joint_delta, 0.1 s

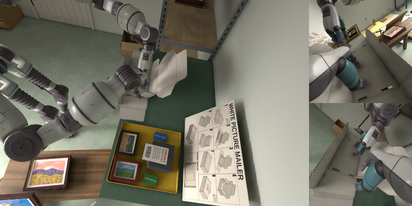R joints 74 31 -50 95 65 -72 -35, 769 -47 932, 23 -10 -97, 21 98 -5, 29, tips 21 24 153, 22 93 154, 9 54 93. L joints 81 40 -64 86 94 -66 -51, 746 124 873, 1 0 -100, -10 100 0, 32, tips 23 -21 153, 22 -92 154, 9 -54 91. Torso joints 480. Base. Camera 818 -557 1692, 4 51 -86, 98 14 12

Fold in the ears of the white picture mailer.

R488495496486491517488494t500504500i500496500m500500500 L495497495492497501493499t498498500i500498501m500500500 T499 B500500500
